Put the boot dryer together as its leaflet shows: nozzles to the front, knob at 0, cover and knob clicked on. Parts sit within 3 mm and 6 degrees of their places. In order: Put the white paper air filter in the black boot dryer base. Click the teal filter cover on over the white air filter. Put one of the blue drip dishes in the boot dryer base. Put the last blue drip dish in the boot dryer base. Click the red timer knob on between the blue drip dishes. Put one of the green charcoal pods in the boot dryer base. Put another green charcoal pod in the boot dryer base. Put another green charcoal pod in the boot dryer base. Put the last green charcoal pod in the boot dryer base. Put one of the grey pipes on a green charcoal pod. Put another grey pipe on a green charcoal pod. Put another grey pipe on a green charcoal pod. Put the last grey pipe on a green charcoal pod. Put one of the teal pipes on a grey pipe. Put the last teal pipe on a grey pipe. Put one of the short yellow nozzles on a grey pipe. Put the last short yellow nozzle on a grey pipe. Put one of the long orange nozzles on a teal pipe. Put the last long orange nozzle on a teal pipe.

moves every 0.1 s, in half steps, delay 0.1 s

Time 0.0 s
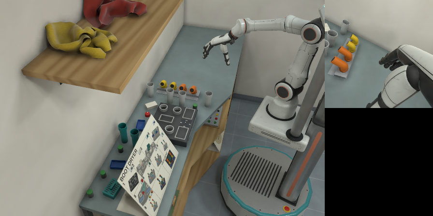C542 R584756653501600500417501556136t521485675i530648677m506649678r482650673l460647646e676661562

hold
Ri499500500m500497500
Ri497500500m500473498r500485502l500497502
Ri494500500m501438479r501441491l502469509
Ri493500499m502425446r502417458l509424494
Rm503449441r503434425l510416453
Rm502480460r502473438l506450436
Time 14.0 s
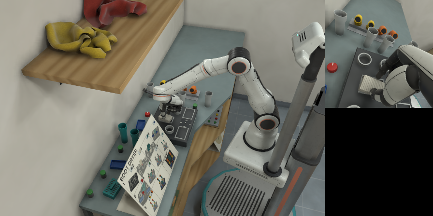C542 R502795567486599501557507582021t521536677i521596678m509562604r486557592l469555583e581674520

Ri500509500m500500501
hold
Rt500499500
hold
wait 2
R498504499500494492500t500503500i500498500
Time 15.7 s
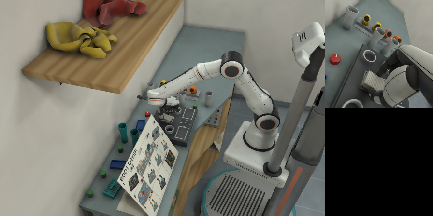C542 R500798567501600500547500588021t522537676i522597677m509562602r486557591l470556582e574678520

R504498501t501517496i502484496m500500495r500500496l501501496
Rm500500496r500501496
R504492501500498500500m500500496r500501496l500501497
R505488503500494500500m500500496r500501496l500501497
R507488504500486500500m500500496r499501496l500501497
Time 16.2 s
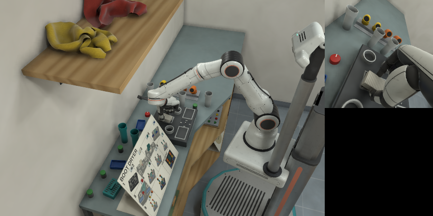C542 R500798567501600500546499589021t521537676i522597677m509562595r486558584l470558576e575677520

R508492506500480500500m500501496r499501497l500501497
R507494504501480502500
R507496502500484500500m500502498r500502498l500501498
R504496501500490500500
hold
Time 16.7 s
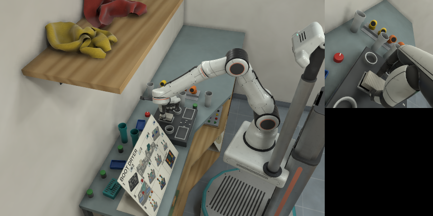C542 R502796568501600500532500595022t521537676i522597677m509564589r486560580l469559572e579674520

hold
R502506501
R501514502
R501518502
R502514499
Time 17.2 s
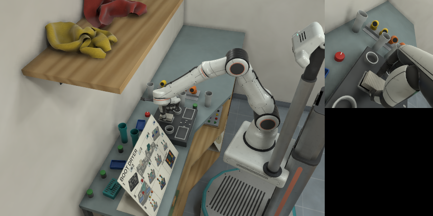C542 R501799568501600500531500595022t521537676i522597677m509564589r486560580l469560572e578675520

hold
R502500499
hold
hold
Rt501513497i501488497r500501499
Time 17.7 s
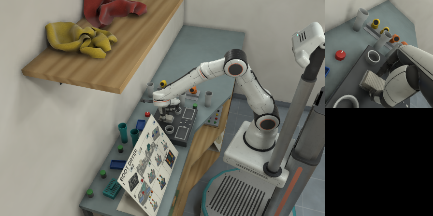C542 R501800568501600500531500595022t521537676i521597677m509564589r486560579l469560572e577676520

Rt500504499i500496499r500501500
Rt500499500i500501500r500499500
Rt500499500r500499500
Rt500498500i500501500
Ri500501500
R502494501500498500500t500498500i500502500
R502478501500494500500t500497500i500503500
R500458500498486499500t500496500m500498506r500498503l501498505
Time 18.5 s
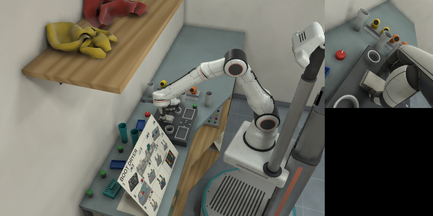C542 R501800568501600500530500595027t521534676i521601677m509564589r486560580l469560572e579675520

R488440493495470497500t500496500m500499508r500498509l500498505
R474436488495454495500t500496501i500503501m500500508r500499507l501497508
R457442480495444495500t500491501i500508501m500500508r500499504l500499505
R446454475495444495500t500487500i500513500m500499507r500500503l500501504
R436468471493444496500m500499505l500500502
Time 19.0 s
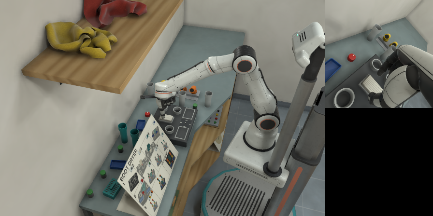C542 R494785564506600497493503600039t521525677i521608678m509562601r486557588l469556581e587670518

R432476469493444496500i500505500m500500503r500500503l501500502
R431480467493444496500r499500503
R433484466493444498500r499500503l501499502
R434484462491444498500
R437482457491446498500
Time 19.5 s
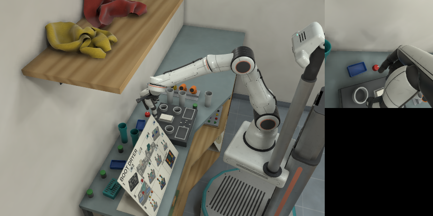C542 R476780555515599496444511582051t521516676i521616678m509562605r486557593l470556584e583673519

R441482452491446498500r500500501
R448480444491444498500
R454480438491444498500
R460480434491444498500
R465480433491444496500
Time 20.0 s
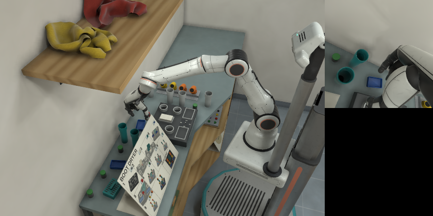C542 R461775541521598500411520542051t521516676i521616678m509562605r486557594l470556585e576676518

R471478429491446496500
R476480428489446497500
R483480428489448497500
R488484439491456496500
R494488454493468498500
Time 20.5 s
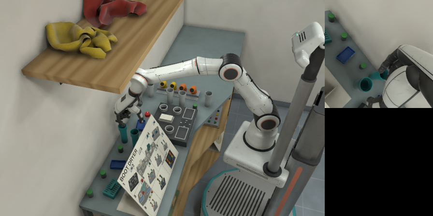C542 R454770522525597506404525492051t521516676i521616678m509562605r486557594l470556585e570681517

R499494473493482498500
R502496491496496499500
hold
hold
hold
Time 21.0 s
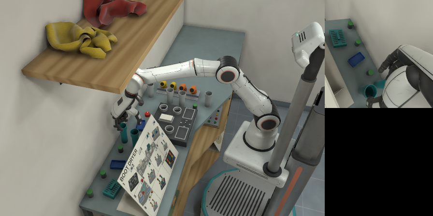C542 R453769518526596506405526481051t521516676i521616678m509562605r486557594l470556585e569682517

R504490501e498492501
R504474501e498476501
R502458501e498462501
R502448499e498456501
R502446499e500458500
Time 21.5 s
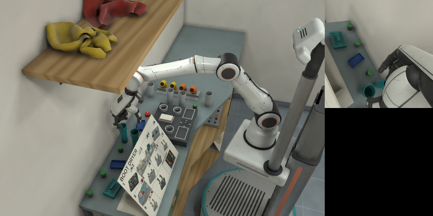C542 R453762518525597506405526481051t521516676i521616678m509562605r486557594l470556585e569675517

R504448499e500460500
R504456501e500460500
R502460501e498462501
R502460501e498462501
R502464501e498462501
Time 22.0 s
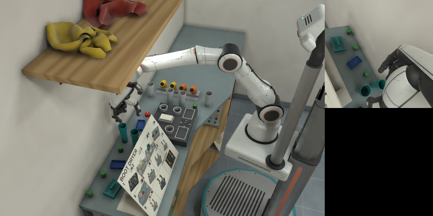C542 R453750518526597506405526481051t521516676i521616678m509562605r486557594l470556585e569664517

R504476501e496468501
hold
hold
R502498499
hold
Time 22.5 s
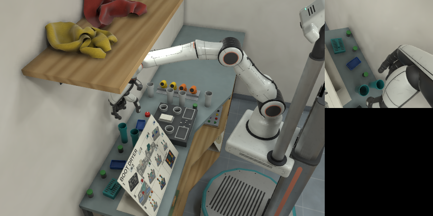C542 R453747518526596506405526481051t521516676i521616678m509562605r486557594l470556585e569660517

hold
B499502500
B497510500
B494522500
B491534500
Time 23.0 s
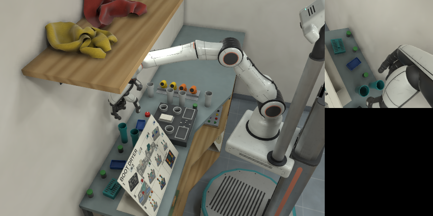C542 R452746516525597505405526481051t521516676i521616678m509562605r486557594l470556585e567659512

B489543500
B486551500
B484559500
B484562500
B484563500
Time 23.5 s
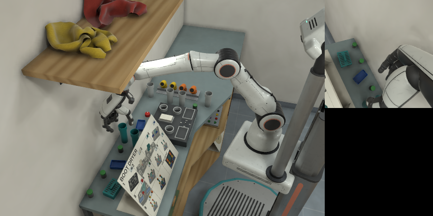C542 R444746489525597506405526481051t521516676i521616678m509562605r486557594l470556585e558660484

B484561500
B484558500
B486551500
B488543500
B492532500
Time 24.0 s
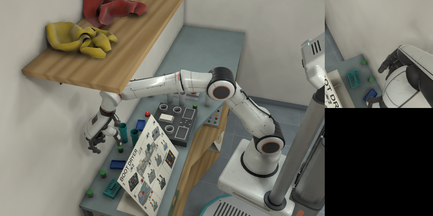C542 R433746458526596506405526481051t521516676i521616678m509562605r486557594l470556585e549660456

B495521500
B497509500
hold
hold
hold
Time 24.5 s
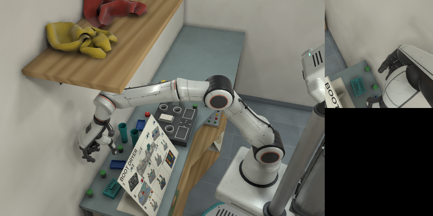C542 R431746452526596506405526481051t521516676i521616678m509562605r486557594l470556585e547659450

hold
hold
hold
E499500
E484499
E457496
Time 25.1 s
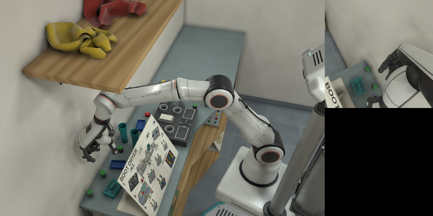C542 R431746451526596506405526481051t521516676i521616678m509562605r486557594l470556585e547660450

E422494
E392491
E375490
E375490
E390491
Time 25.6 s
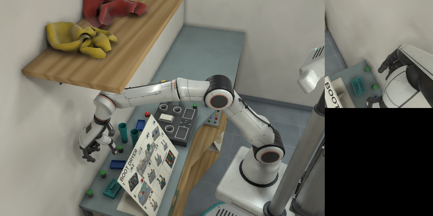C542 R431746451526596506405526481051t521516676i521616678m509562605r486557594l470556585e547660450

E420494
hold
hold
hold
hold
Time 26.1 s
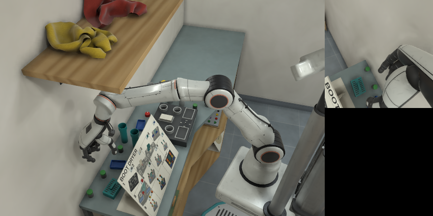C542 R431746451526596506405526481051t521516676i521616678m509562605r486557594l470556585e547660450

hold
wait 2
R504516502497490501500t500496500i500505500
R504540505492480503500t500490500i500511500
R505568507487468502500t500487500i500513500
R506584510484458505500
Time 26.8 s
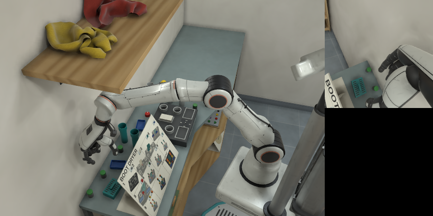C542 R431752452524597505408525470063t521509676i521625678m509562605r486557594l470556585e545662453

R505594512481454506500
R505598512481452506500
R505602512479450505500
R503602511479450505500
R503598511479454505500
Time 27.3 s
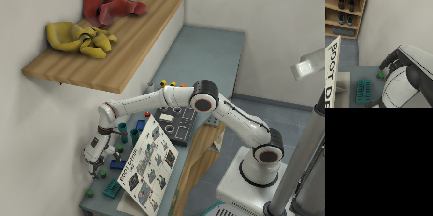C542 R432778454520598499430514430072t521503676i521630678m509562605r486557594l470556585e532678461

R505592507481456506500
R505570507485466503500
R504546505490478502500
R504520505495490502500
hold
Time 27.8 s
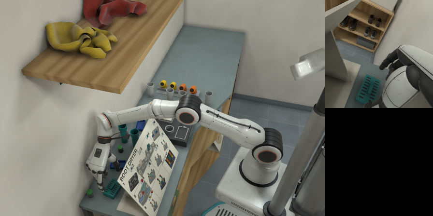C542 R432797455518598493456501410072t521503676i521630678m509562605r486557594l470556585e523697467

hold
hold
R501512498
R502526496
R504536497500502500500
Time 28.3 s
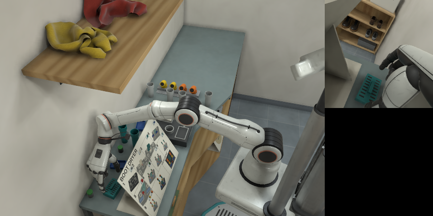C542 R432799455518598492456501410072t521503676i521630678m509562605r486557594l470556585e523699467

R503534499
R502534501
R502534501
R504530502
R504524500t500505500i500498500
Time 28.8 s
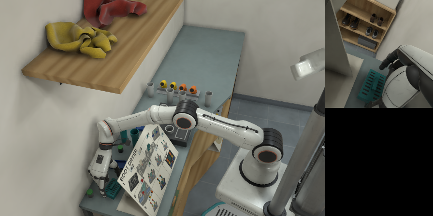C542 R432809455518598492455501410072t521503676i521630678m509562605r486557594l470556585e521704467

R502512501t500511500i500493500
R502504501t500514500i500489500
R502500501t500505500i500489500
Ri501500500
R503500499t501514500i501488500m500500498r500501498l500500498
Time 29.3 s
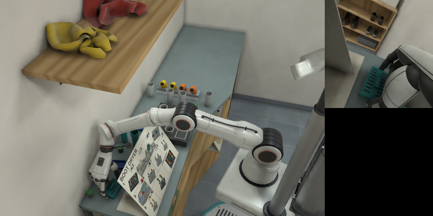C542 R432812455518598492455501410059t521512676i521623678m509562605r486557594l470556585e521706467

Rt502530497i502474498m500499495r500500496l501500496
Rt503539494i503462495r500500496
Rm500500495r500500496l501501496
R504496502t502540493i503460494m500500495r500500496l501501496
R504478505m500500496r500501496
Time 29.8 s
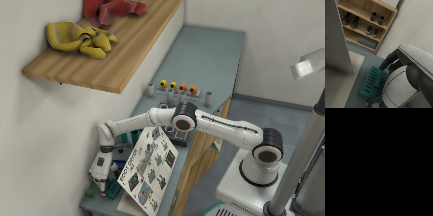C542 R432812455518598492455501410056t522515676i522622678m509562600r486557589l470556580e521706467

R507454508m500500496r500501496l500501497
R510426516t502538494i503461495m500500496r500501496l500501497
R515408524t502536494i503463495m500500496r500501496l500501497
R516396533t502534495i503465496m500501496l500501497
R520396540t502533495i503466496r499502498
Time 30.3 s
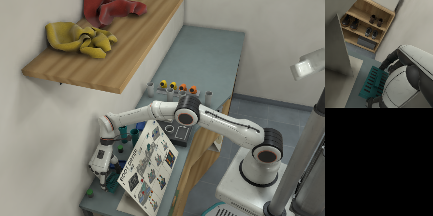C542 R434796459517598492455500411056t521515677i521622678m509562592r486558582l470558574e526693469

R523402551t502532496i503467497m500502498r499502498l500501499
R527408561l500501499
R532424573499512497500t501531496i502468497r500502499
R536438587499524497500t501532496i502467497
R539460597499530497500t502535495i503465496
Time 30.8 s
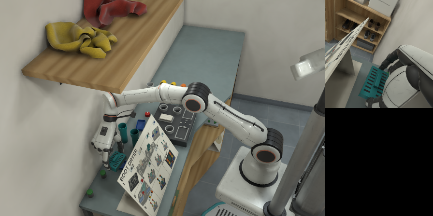C542 R440773475516598491450500414057t521514677i521622678m509564589r486561580l469560572e535680475

R539482602499530497500t502536494i503463495
R543498604501530498500t502538494i503462495
R549504605501532498500
R555504598500530500500t502537494
R559508599502532501500
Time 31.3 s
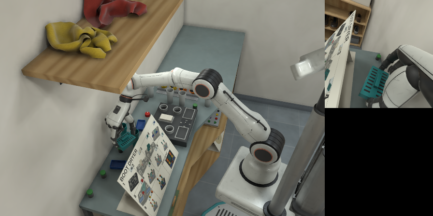C542 R452770502514598486427500432057t521515677i521622678m509564589r486561580l469560572e546673485

R563508591503532499500
R568508590503532499500
R571508584502530501500t502536495i503463496
R575510582502530501500
R578512579503530499500
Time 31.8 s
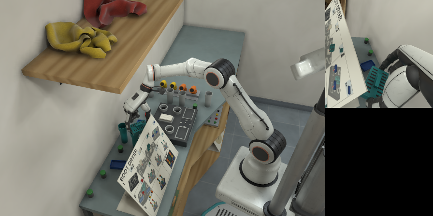C542 R467773524509598483411500454057t521515677i521622678m509564589r486561580l469560572e556667491

R578516579501530498500
R575520577501532498500
R575526582501536498500
R570532582503542499500
R567536580503550499500
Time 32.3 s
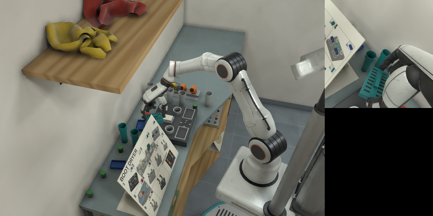C542 R489779548503598480401500488057t521515677i521622678m509564589r486561580l469560572e570664498

R560542574503552499500
R552540570503548499500
R538534553503536499500
R523522534504524500500
R512514515505512498500
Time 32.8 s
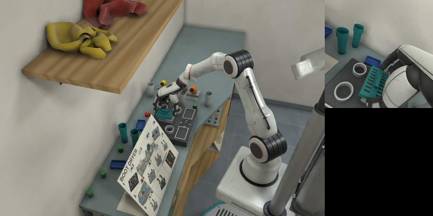C542 R502790566495598480404501528057t521515677i521622678m509564589r486561580l469560572e576665502

hold
R499498497503500499500
hold
hold
hold
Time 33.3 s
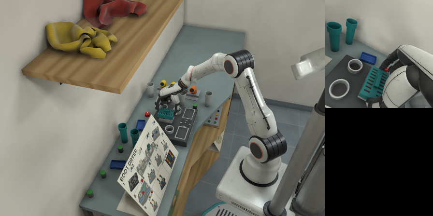C542 R503791568495598482405501532057t521515677i521622678m509564589r486561580l469560572e576664501

R497496496
hold
R497498496
hold
hold
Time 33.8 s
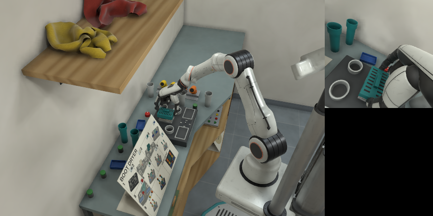C542 R502791567495598482405501532057t521515677i521622678m509564589r486561580l469560572e575664501

hold
R503508499497500501500
R504518500
R504522500
R503518499
R501520498
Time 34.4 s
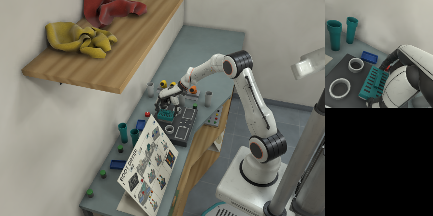C542 R502795568495598481405501532057t521515677i521622678m509564589r486561580l469560572e575667503

R501526498
R501526498
R502522496
R502520496
R502526496
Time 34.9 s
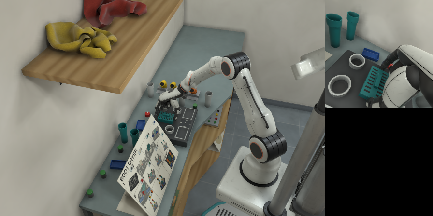C542 R502800568494598481405501532057t521514677i521622678m509564589r486561580l469560572e574669505

R503526495
Rt502538494i503463495
R502514496
R502502496
R502494496
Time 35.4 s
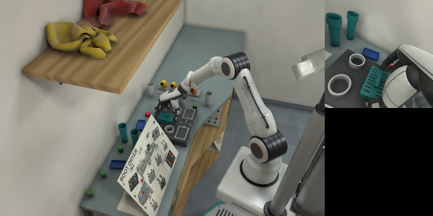C542 R502800568494598481405501532057t522514676i521622678m509564589r486561580l469560572e574669505

R501490498
R503490499
R503490499
Rt502536495i503464496
hold
Rt502527497i502473498
Rt501509500i501491500
Rt500499500i500500499
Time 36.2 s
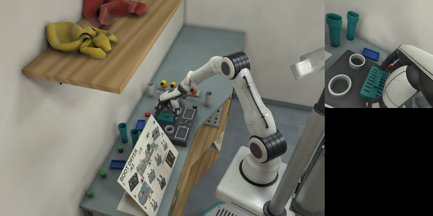C542 R502800568495598481405501532058t521514677i521623678m509564589r486561580l469560572e574669505

R501490498t500499500i500501500
Rt500498500i500501500
Rt500498500i500501501
Rt500494499i500505500m500499502r500499502l500499502
R501500498t500493500i500505500m500499508r500500505
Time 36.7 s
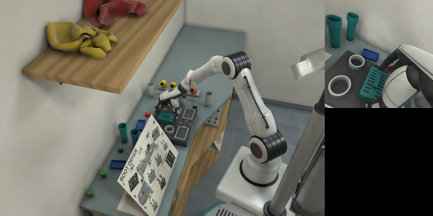C542 R502799568494598481405501532064t521510677i521627678m509564590r486561580l469559573e574668505

R501496498m500497510r500499506l501497507
R501478498t500497500m500499510r500499504l502496506
R498456499500506500500i500499500m500500507r500496506l501498507
R487436504502524496500m500501505r500498507l501500505
R471430508503542495500t500503500i500498500m500500503r500499506l500500504
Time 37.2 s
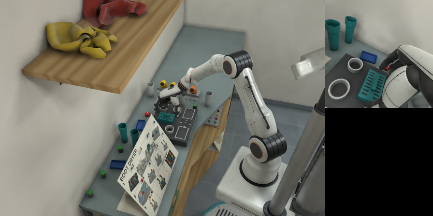C542 R501791568494598482408501539070t521504676i521629678m509562604r486557591l470555582e575664500

R457448509504544493500t500504500
R451474513504538493500t501512501i501490501m500500498r500500499l500500499
R447488515505534494500t500502500i500499500m499500500r500500501l501500501
R452492513505530496500t500497500i500501500m500500501
R458496512504526497500i500503499
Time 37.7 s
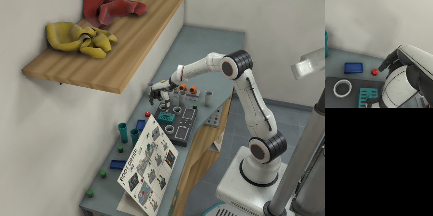C542 R489783573493599486428505569063t521509677i521626678m509562605r486557594l470555585e570660493

R461502509504524497500
R462502507506522497500
R462502507506522497500
R463502506504522497500
R463506501504522497500
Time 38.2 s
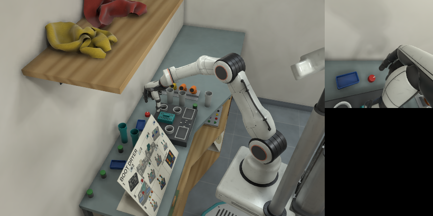C542 R478784575494599490444505583066t521507677i522626678m509562605r486557594l470555585e563664492

R462506500505524496500
R462506500505522496500
R462506498504524497500
R464512483505528496500
R465516464505534494500
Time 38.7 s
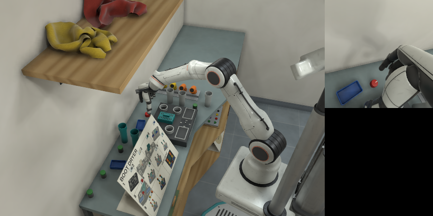C542 R468786575495600493465505594066t521507677i522626678m509562605r486557594l470555585e554669490

R466522453505536494500
R472542454505544494500
R482566461505550491500
R492570473505544491500
R497556485504532493500
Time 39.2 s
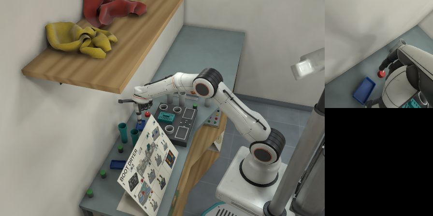C542 R462799565499600499505501600066t521507677i522626678m509562605r486557594l470555585e541680485

R503530495502518496500
R502512496
R502500501
hold
hold
hold
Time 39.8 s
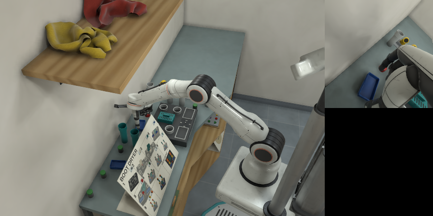C542 R462803565500600500513500599066t521507677i522626678m509562605r486557594l470555585e538684486

hold
R504498500
hold
R504498502
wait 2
R500510500
